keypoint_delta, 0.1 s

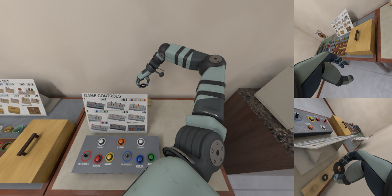R -25 449 502, 0 100 0, -98 0 -20, 36, tips 13 14 104, 20 62 105, 5 63 105, -8 35 50. L -536 404 -174, 0 100 0, 79 0 -62, 34, tips 13 -16 105, 20 -62 105, 5 -62 106, -8 -34 55. Base. Head -42 49. Camera 1518, 0 76 65, 100 0 0

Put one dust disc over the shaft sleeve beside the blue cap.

R490472457484499499515499498t501506499i499497499m500496499r500500500 L500500500497500503504500497t500500500i501501500m500500500r500500500 B500500500
